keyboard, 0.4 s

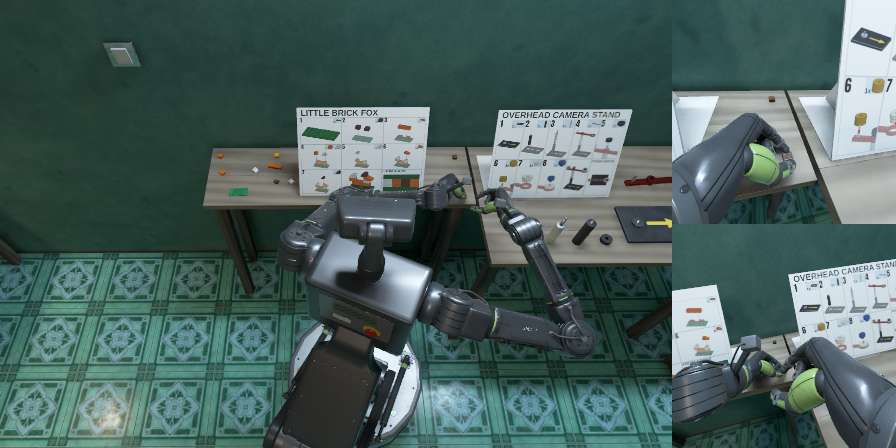R 432 1187 854, -57 70 43, 48 -13 87, 15, tips 15 25 124, 15 68 125, 6 43 74, -10 40 66, -22 39 60. L 435 1315 984, 67 74 7, 11 0 -99, 3, tips 16 -34 124, 16 -60 125, 6 -44 72, -10 -40 64, -21 -39 58. Base. Camera 2108, 0 84 55, 100 0 0

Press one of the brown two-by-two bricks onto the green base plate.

R> x1 L> a8 r29 e5 x3 thumb 0 2 1 index 0 -2 1 middle 0 0 -4 ring 0 0 -4 little 0 -1 -3
